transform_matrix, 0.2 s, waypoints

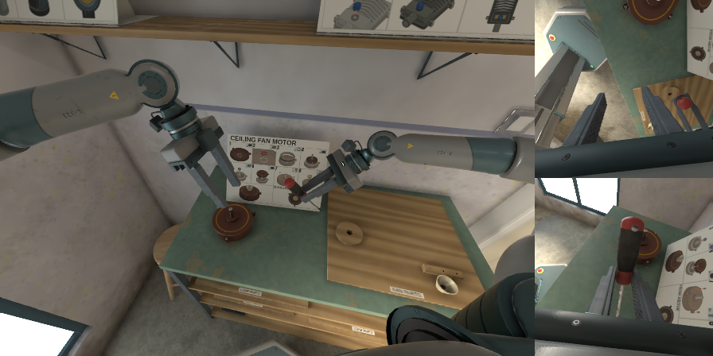R 504 -263 1097, 14 72 -68, 98 -20 0, 26. L 470 -31 1225, -24 -31 -92, 80 -60 -1, 60. Base. Camera 134 -26 1592, 68 -21 -70, -29 -96 0
right matrix: 0.136 0.980 0.142 0.504 0.662 -0.197 0.723 -0.263 0.737 -0.004 -0.676 1.097; gripper: 0.026
left matrix: 0.548 0.801 -0.242 0.470 0.738 -0.599 -0.311 -0.031 -0.394 -0.009 -0.919 1.225; gripper: 0.060
base: 0.000 0.000 0.000

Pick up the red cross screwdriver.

right matrix: 0.108 0.985 0.133 0.519 0.610 -0.172 0.773 -0.251 0.785 -0.003 -0.620 1.113; gripper: 0.016
left matrix: 0.378 0.904 -0.199 0.496 0.797 -0.427 -0.427 -0.097 -0.471 0.003 -0.882 1.216
